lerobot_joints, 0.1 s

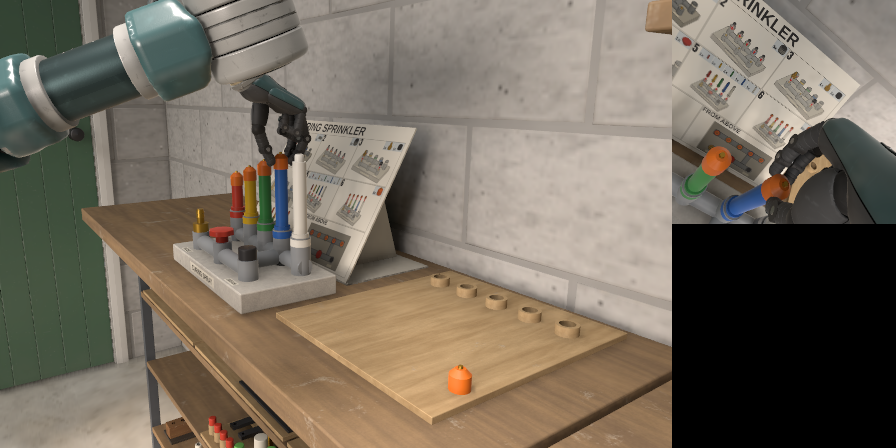R joints 40 116 -34 108 -107 84 -101, 350 -585 221, 2 -3 -100, 26 -97 3, 18, tips 14 30 124, 25 63 126, 6 63 125, -10 43 56, -22 42 51. Torso joints 625. Base. Camera -563 -398 322, 93 -29 -23, -30 -95 0
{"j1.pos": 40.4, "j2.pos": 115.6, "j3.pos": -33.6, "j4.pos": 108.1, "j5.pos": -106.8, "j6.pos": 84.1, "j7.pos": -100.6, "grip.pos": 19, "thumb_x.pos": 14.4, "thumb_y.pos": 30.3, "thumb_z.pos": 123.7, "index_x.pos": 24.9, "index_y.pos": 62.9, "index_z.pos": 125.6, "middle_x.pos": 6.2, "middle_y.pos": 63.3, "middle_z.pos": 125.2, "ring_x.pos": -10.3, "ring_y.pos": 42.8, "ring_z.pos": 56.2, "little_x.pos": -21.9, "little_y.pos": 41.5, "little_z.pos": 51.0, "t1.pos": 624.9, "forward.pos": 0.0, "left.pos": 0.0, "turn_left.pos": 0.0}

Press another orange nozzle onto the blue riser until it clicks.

{"j1.pos": 40.4, "j2.pos": 115.6, "j3.pos": -33.7, "j4.pos": 108.2, "j5.pos": -106.9, "j6.pos": 84.1, "j7.pos": -100.5, "grip.pos": 20, "thumb_x.pos": 14.4, "thumb_y.pos": 30.0, "thumb_z.pos": 123.7, "index_x.pos": 25.0, "index_y.pos": 64.4, "index_z.pos": 125.6, "middle_x.pos": 6.2, "middle_y.pos": 64.8, "middle_z.pos": 125.1, "ring_x.pos": -10.6, "ring_y.pos": 42.3, "ring_z.pos": 55.7, "little_x.pos": -21.4, "little_y.pos": 41.2, "little_z.pos": 51.6, "t1.pos": 624.9, "forward.pos": -0.1, "left.pos": 0.0, "turn_left.pos": 0.0}
